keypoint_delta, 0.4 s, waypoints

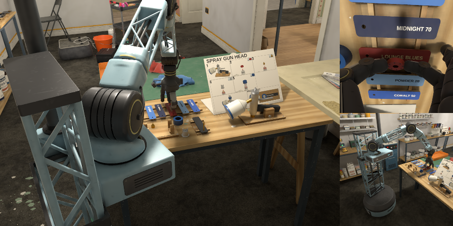R -26 793 1485, -1 100 0, -22 0 98, 28, tips 0 -28 157, 30 95 176, 0 23 159, -30 94 176. Base. Camera 1628, -2 49 87, 100 4 0

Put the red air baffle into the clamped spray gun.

R504439496505501518509500489t500506498i500500500m500490496r500500500 B500500500
